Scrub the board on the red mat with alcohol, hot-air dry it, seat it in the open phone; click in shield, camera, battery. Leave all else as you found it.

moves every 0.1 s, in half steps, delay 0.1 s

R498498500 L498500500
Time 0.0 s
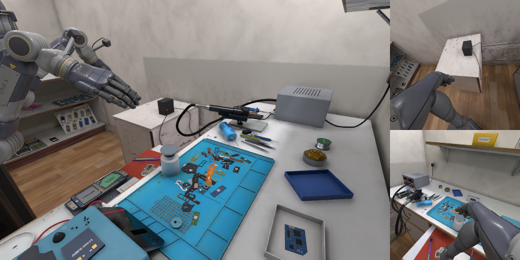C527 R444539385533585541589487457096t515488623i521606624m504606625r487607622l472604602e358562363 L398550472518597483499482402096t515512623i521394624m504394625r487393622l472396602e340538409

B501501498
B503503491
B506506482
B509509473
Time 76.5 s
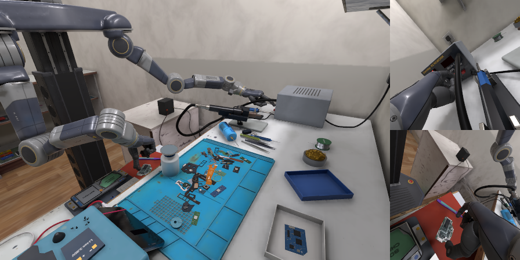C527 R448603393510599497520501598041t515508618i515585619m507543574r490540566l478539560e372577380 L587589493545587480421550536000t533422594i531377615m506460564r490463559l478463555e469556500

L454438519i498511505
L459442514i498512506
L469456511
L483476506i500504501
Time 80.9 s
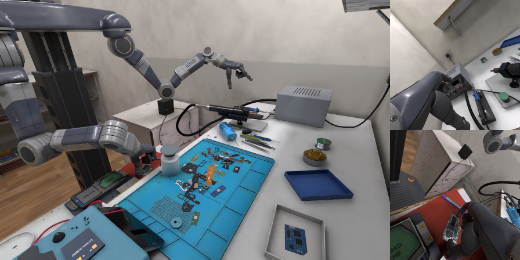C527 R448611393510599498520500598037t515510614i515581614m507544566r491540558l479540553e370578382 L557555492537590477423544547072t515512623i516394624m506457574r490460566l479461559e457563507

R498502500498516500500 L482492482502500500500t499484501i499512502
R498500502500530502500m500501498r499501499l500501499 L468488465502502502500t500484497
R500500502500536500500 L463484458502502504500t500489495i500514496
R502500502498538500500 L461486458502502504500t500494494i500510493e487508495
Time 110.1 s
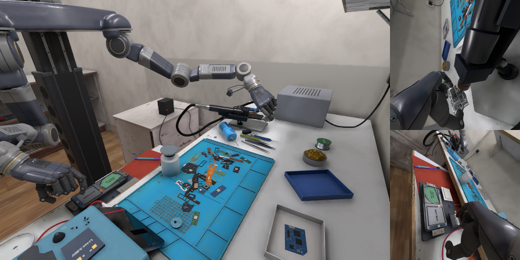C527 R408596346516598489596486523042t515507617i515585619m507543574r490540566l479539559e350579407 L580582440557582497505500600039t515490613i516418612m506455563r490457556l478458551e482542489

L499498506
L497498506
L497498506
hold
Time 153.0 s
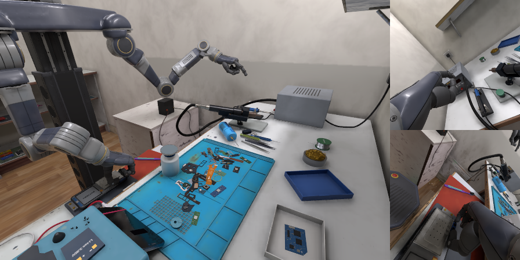C527 R434608374502600492559506580010t518529606i518564608m506543573r490540566l478539559e360580393 L551550496535591479422541548000t533422594i529390621m505459564r491463558l478463554e455561514

R498500500
Ri500501500
Rt500504500i500496500
Rt500505500i500495500
Rt500503500
Rt500502499i500499499
Rt501504497i501497497m500500498r500500498l501500498
Rt501507496i501494496m500500497r500500497l501500497
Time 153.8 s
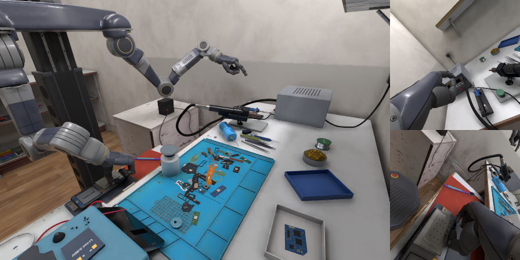C527 R434608374502600492559505580009t517529607i518563608m506543574r490540566l479539559e360580393 L551550496535591479422541548000t533422594i529390621m505459564r491463558l478463554e455561514

Rm500500497
Ri501494498m500500497r500500497l501500497
Rm500500497r500500497
Rt500506498m500500497l500500498
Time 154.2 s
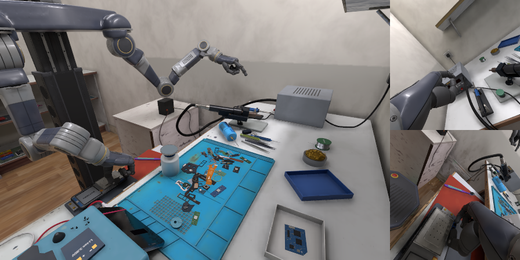C527 R434608374502600492559505580006t518531606i518560606m506543569r490540562l479539556e360580393 L551550496535591479422541548000t533422594i529390621m505459564r491463558l478463554e455561514

Rm500500497r500500497l500500498
Ri501495499m500500497l500500498
hold
Rm500500497r500501498l500501498
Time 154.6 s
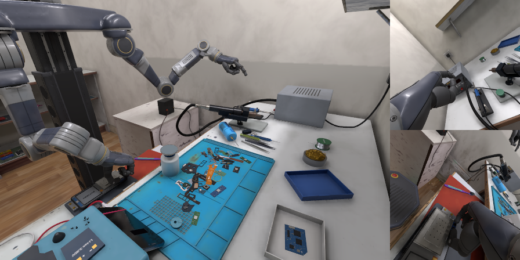C527 R434608374502600492559505580005t518532607i518561607m506543566r491540559l479539554e360580393 L551550496535591479422541548000t533422594i529390621m505459564r491463558l478463554e455561514

R498498500
R498496500
R498494500t501507497i501494498m500501499r499501499l500501499
hold
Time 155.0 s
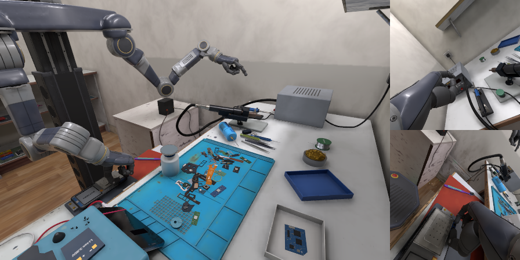C527 R434608375502600492559505580005t518532607i518560607m506543564r491540558l479540552e360580392 L552550496535591479422541548000t533422594i529390621m505459564r491463558l478463554e455561514

hold
R498496500t501508496i501493496m500501499r500501499l500501499
hold
Ri500497499r500501499
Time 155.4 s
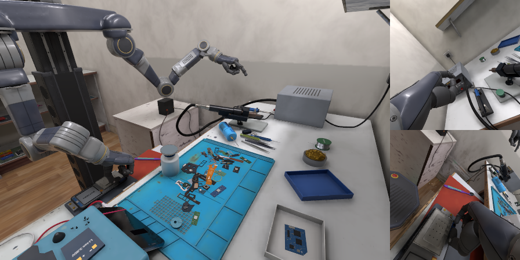C527 R434607375502600492559505580000t519538604i519555605m506545563r490542557l478542551e360580392 L551550496535591479422541548000t533422594i529390621m505459564r491463558l478463554e455561514

Ri500499501r500502499
Rt499499503i500499504m500498512r500498510l501497509
Rt499500503i500498503r500498510
R498498498t499494502i499507501
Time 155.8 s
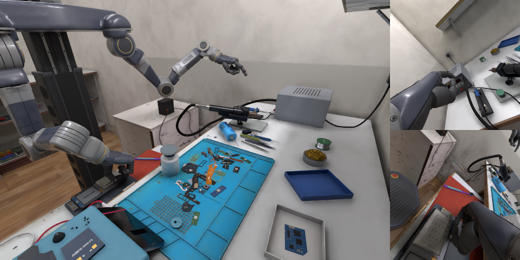C527 R434607375502600492559506580000t518539606i519553608m506543573r490540565l479539559e360580392 L551550496535591479422541548000t533422594i529390621m505459564r491463558l478463554e455561514

R495482494t499486501i498516500m500500502r500500502l500500502
R491466487500500498500t498480501i497523499m500501501r500500501
R484468466495500489500t497478506i497522505
R478476444487498477500t498485505
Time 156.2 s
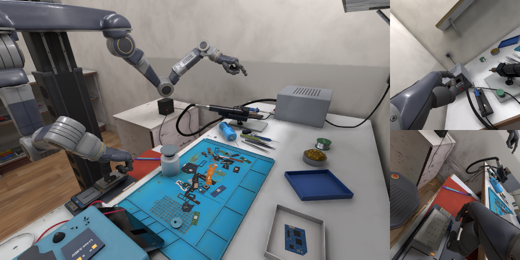C527 R433601369508599489560504580029t516517610i516578610m506544574r490540566l479539559e361580392 L552550496535591479422541548000t533422594i529390621m505459564r491463558l478463554e455561514

R473482435487498473500
R470484431487500473500t499497501
R475490434487500477500t500499500
R477500440490498481500
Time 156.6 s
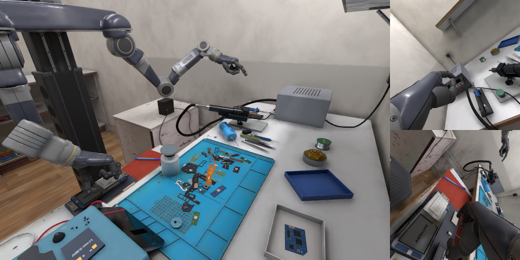C527 R428598354527594480559500581036t515512612i515581613m506544575r490540566l479539559e359580394 L551550496535591479422541548000t533422594i529390621m505459564r491463558l478463554e455561514

R483514452493498489500
R488522463498500496500
R494518479
hold
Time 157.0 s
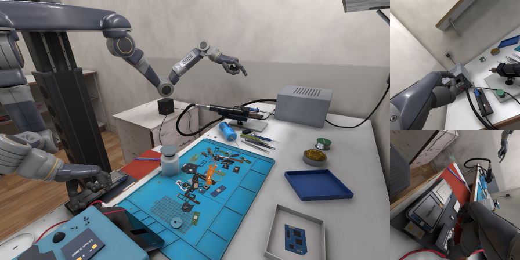C527 R426602347530593478559500581036t515512612i515581613m506544575r490540566l479539559e359580393 L551550496535591479422541548000t533422594i529390621m505459564r491463558l478463554e455561514

hold
hold
hold
R499512494
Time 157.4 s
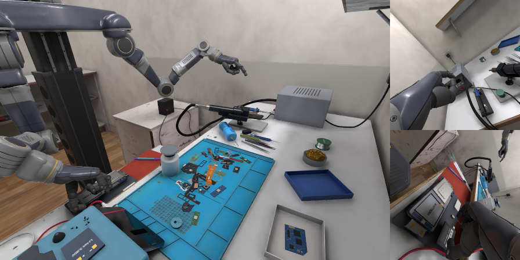C527 R426602347530593478559500581036t515512612i515581613m506544575r490540566l479539559e359580393 L551550496535591479422541548000t533422594i529390621m505459564r491463558l478463554e455561514

R501524488
R494518483
R488508481
R490506485
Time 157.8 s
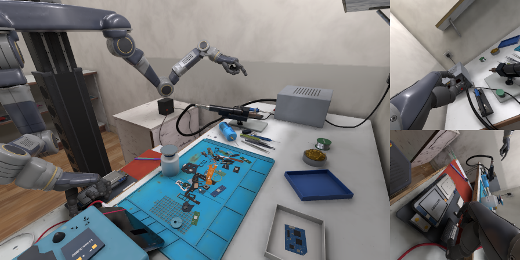C527 R425606344530593478559500581036t515512612i515581613m506544575r490540566l479539559e360580392 L551550496535591479422541548000t533422594i529390621m505459564r491463558l478463554e455561514

R497510492
hold
R500502500
hold
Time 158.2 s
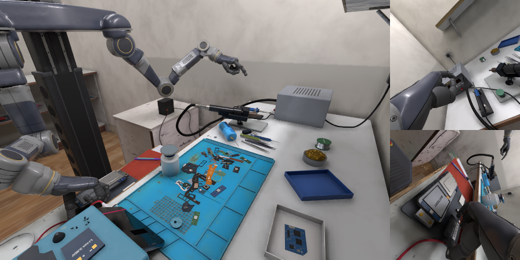C527 R425607343530593478559500581036t515512612i515581613m506544575r490540566l479539559e360580392 L551550496535591479422541548000t533422594i529390621m505459564r491463558l478463554e455561514

hold
R500504498t501504495i501496495
R500508498t501505495i501495495
R500506498t501505496
Rt500500499i500501500
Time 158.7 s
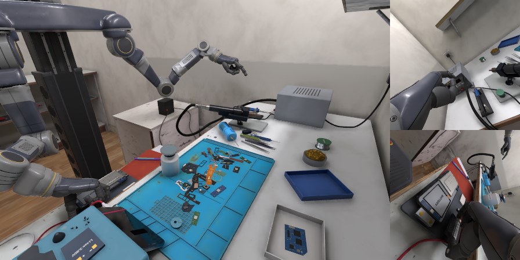C527 R426608343530593478559500581030t516516607i516578608m506544575r490540566l479539559e360580392 L551550496535591479422541548000t533422594i529390621m505459564r491463558l478463554e455561514

Rt500504499i500496499m500500499r500500499
Rt500508498i501492497m500500497r500500497l500500497
Rt500511498i501489496l501500497
Rm500500497r500500497
Rm500500497r500500497l501501497
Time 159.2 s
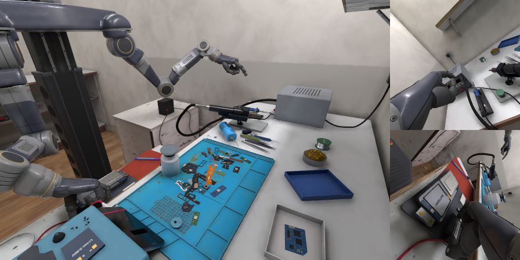C527 R426608342530593478559500581029t516517608i516579608m506544571r490540563l479539556e360580392 L551550496535591479422541548000t533422594i529390621m505459564r491463558l478463554e455561514

Rm500500497
Rm500500497r500500497
Rm500500497r500500497l500500498
hold
R498498500m500500497r500501497l500500498
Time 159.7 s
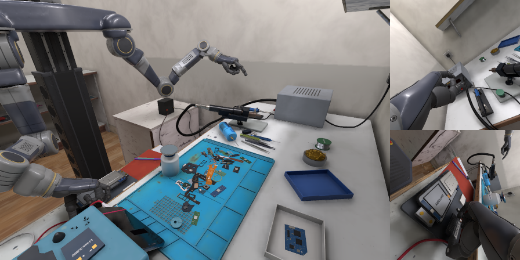C527 R426608342530593478559500581029t516517608i516579608m506544567r490540559l479540553e360580392 L551550496535591479422541548000t533422594i529390621m505459564r491463558l478463554e455561514

R498494500
R498488502m500500497l500501499
R496484502
R495480509m500501498r499501499l500501499
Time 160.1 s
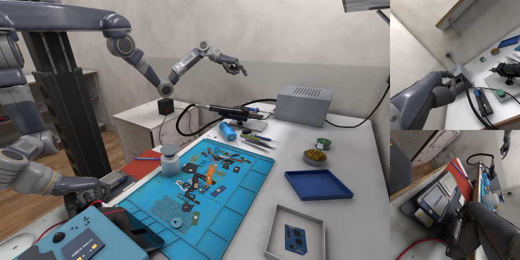C527 R426606343530593478559500581029t516517608i516578608m506544564r490541557l479541552e360580392 L551550496535591479422541548000t533422594i529390621m505459564r491463558l478463554e455561514

R493478513
R495486509
R496496502r500502499l500501500
hold
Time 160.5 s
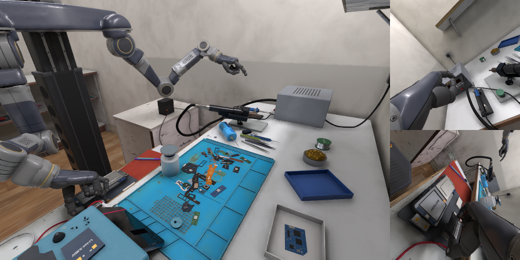C527 R425603345530593478559500581030t516517608i516578608m506545563r490543556l478542551e360580392 L551550496535591479422541548000t533422594i529390621m505459564r491463558l478463554e455561514

hold
R487500511
R477498527
R466498540
R459500547498500498500
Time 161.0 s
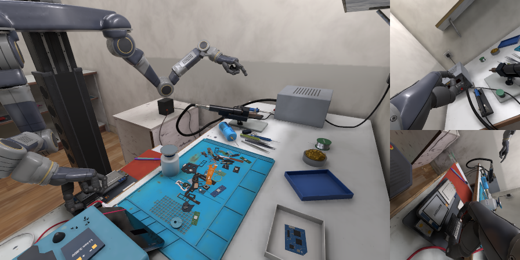C527 R421603350530593478559500581030t516517608i516578608m506545563r490543556l478542551e356580398 L551550496535591479422541548000t533422594i529390621m505459564r491463558l478463554e455561514

R461502545
R466504538
R473510525
R479514514
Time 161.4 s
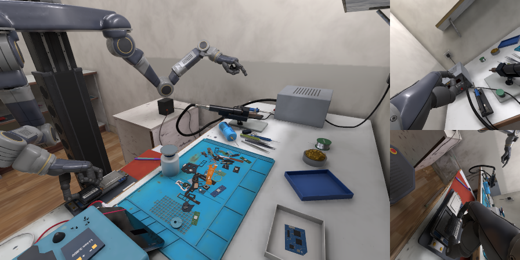C527 R413605359531592477559501581030t516517608i516578608m506545563r490543556l478542551e348579408 L551550496535591479422541548000t533422594i529390621m505459564r491463558l478463554e455561514

R489508507
hold
R498500500
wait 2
R498504498
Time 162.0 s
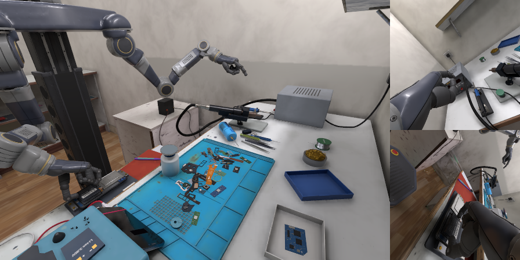C527 R412605359531592477559500581030t516517608i516578608m506545563r490543556l478542551e347578409 L551550496535591479422541548000t533422594i529390621m505459564r491463558l478463554e455561514

R498508498500502502500
R496508498
R496506500
R498504500
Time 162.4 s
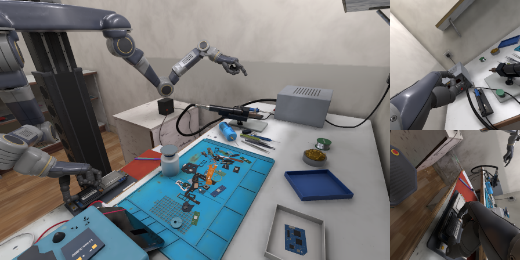C527 R412607359530593477560501580030t516517608i516578608m506545563r490543556l478542551e347578409 L551550496535591479422541548000t533422594i529390621m505459564r491463558l478463554e455561514

hold
hold
R498500498t501505499i501494499
R498496498t501500500i500499500
R498494498t500498500i500501502
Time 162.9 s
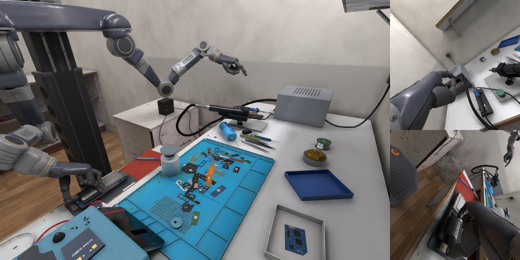C527 R412607359530593477560501580030t516516608i516578608m506545563r490543556l478542551e347578409 L551550496535591479422541548000t533422594i529390621m505459564r491463558l478463554e455561514

R498490500t499497502i499503505
R498488500t498494505i499504506m500500501r500499501l500500501
R498488500t499496504i500502503m500499505r500498504l501498503
R498492500m500500506r500499503l501497504
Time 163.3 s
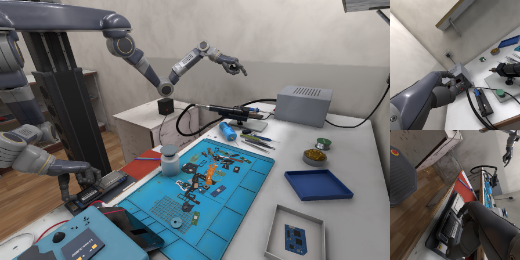C527 R412605359530593477560501580037t514511612i515582613m506544566r490542558l478541553e348578409 L551550496535591479422541548000t533422594i529390621m505459564r491463558l478463554e455561514

Ri500500499m500500506r500498506l500499504
Rm500500506r500500504l500499502
Rt500501500m500499505r500500504l500500502
R500500498t501505495i501496495m500499504r500500504l501499504
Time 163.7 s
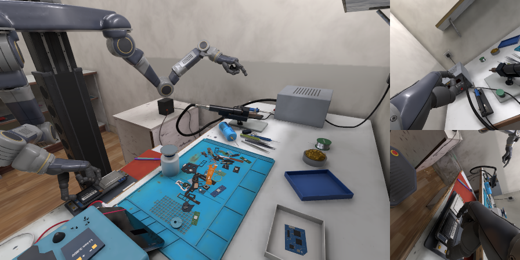C527 R412604359530593477560501580036t515512612i515582612m506544573r490541563l478539556e348578409 L551550496535591479422541548000t533422594i529390621m505459564r491463558l478463554e455561514

R504496498504500504500t502512494i502488495
R508494497509500507500t502511495r500499502
R506500497511500507500t500499500i500500499
R502506498509500507500t500503498i500497498m500500498r500500498l500500499
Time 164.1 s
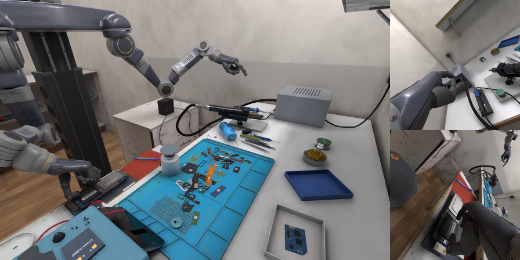C527 R413604359526595482560499580021t517522607i517572608m506543574r490540566l479539559e350579405 L552550496535591479422541548000t533422594i529390621m505459564r491463558l478463554e455561514

R498510498509498507500t500501500i500498500m500500501r500500501l501500500
R498510498509498507500m500500501r500500501l500500501
R498514498507500505500i500500501m500500501r500500501l500500501
R500518498t501504499i501497499m500500499r500500499l500500499
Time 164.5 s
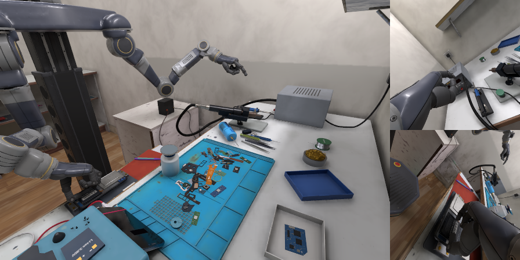C527 R413607359521597488559497581019t516522607i517570608m506543574r490540566l479539560e353580402 L551550496535591479422541548000t533422594i529390621m505459564r491463558l478463554e455561514

R498518500t500502500i500499500m500501500r500500499l500500499
R498524500t500502500i500497500m500500499
R496530500t501505499i501494499m500500497r500500497l500501498
R496532498t501508499i501491498l501501497
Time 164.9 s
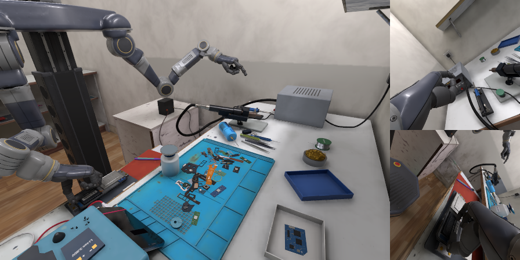C527 R413608359522597487559498581017t516524604i517569605m506544573r490540565l478539559e352580402 L551550497535591479422541548000t533422594i529390621m505459564r491463558l478463554e455561514

R496532498m500500497r500500497
R496532498i501493500m500500497r500500497l501501498
Rt502504502i500495501m500500497r500500497l500500498
R494530499t502502503i500496502m500500497l500500498
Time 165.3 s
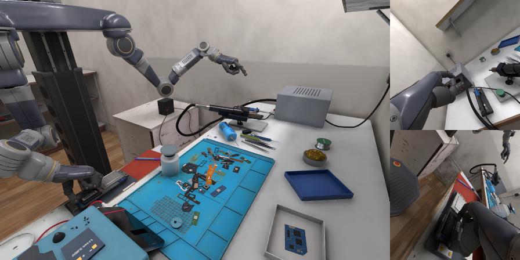C527 R414608359522597488559497581011t515529602i518566603m506544569r490540561l479540555e352580402 L551550497535591479422541548000t533422594i529390621m505459564r491463558l478463554e455561514

Rt502500503i500498503m500500497r500500497l500500498
Rt502498503i500499503m500500497l500501498
Rt502497503i499500503m500500497r500501498l500501498
Rt502496504i499501504m500501499r499502500l500501500
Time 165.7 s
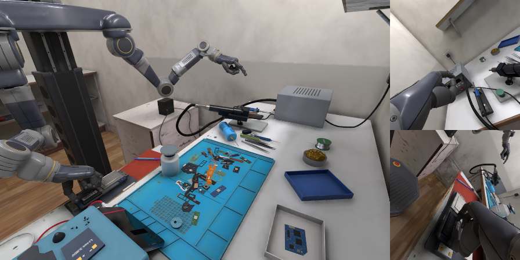C527 R414608359522597488559497581010t515529602i518566603m506544565r490541558l478541552e352580402 L551550497535591479422541548000t533422594i529390621m505459564r491463558l478463554e455561514

Rt502496504m500500502l500500501
Rt502496504i499502504m500500504r500500503l501499502
Rr500499503l501499503e484498504
Rt502495504m500500503r500499503
Rm500500503r500500502l500499502
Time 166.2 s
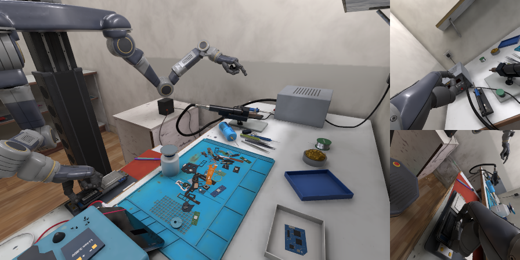C527 R414608359522597488559497581011t515529602i518566603m506544569r490541562l479540556e352580402 L551550497535591479422541548000t533422594i529390621m505459564r491463558l478463554e455561514

Ri499503504r500500502l500499502e480498500
Rt502496504
Rt502497504i499502504
Rm500500499r500500499l500501499e478498498
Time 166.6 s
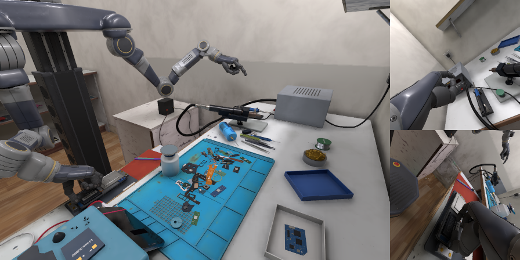C527 R414608359522597488559496580011t515529602i518566603m506544571r490541563l479539557e351579401 L551550496535591479422541548000t533422594i529390621m505459564r491463558l478463554e455561514

hold
Re473498493
hold
Rt502497504i499503504e466496488
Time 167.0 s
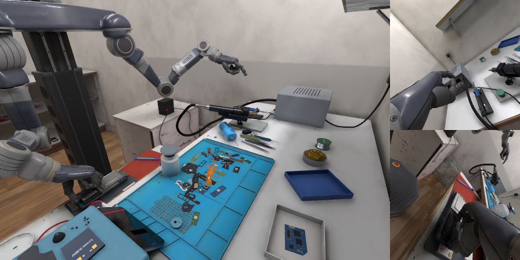C527 R414608359522597488559496580011t515528602i518565603m506544570r490541562l478540556e348579400 L551550496535591479422541548000t533422594i529390621m505459564r491463558l478463554e455561514

Re458494482
Rt502496504m500500501r500500501l501500501e455494479
Re451492473
Rm500500502l501499501e446488466
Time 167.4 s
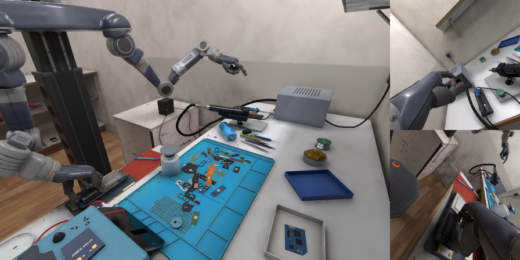C527 R414608359522597488559496580011t515528602i518565603m506544571r490541563l479540557e342578396 L551550496535591479422541548000t533422594i529390621m505459564r491463558l478463554e455561514

Rr500500501e441484458
Rt502497504e438480450
Rm500500499e440474446
Ri499503504r500500499l500500499e442470444
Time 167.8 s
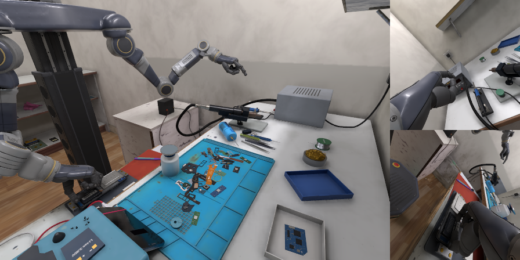C527 R414608359522597488559496580011t515528602i518565603m506544572r490541564l479539558e331575386 L551550497535591479422541548000t533422594i529390621m505459564r491463558l478463554e455561514

Re447466441
R495524492t502497503m500500499e458468448
R495510492t502495504i499505504m500500501r500500501l500500501e476478468
R495492492498500502500t499491505i498509504m500500503r500500502l500500502e492492483
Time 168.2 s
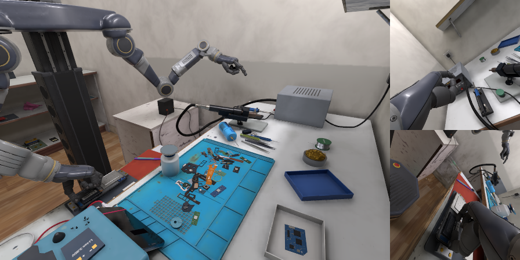C527 R413608359521597489559497581012t515528603i518566604m506544570r490540563l479539557e323569375 L551550496535591479422541548000t533422594i529390621m505459564r491463558l478463554e455561514

R497474494500500504500t500490504i498511503m500500504e504496483
R500456500505500510500t500492502i499509501r500500502l500500502
R496440502510500519500i500504500
R494440505513500523500i500501500
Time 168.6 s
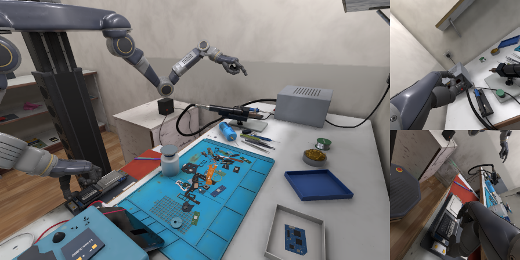C527 R412598359510599494559499580028t516517607i516577607m506544574r490540565l478539559e326567367 L551550496535591479422541548000t533422594i529390621m505459564r491463558l478463554e455561514

R496466502508500515500
R496490500
hold
hold
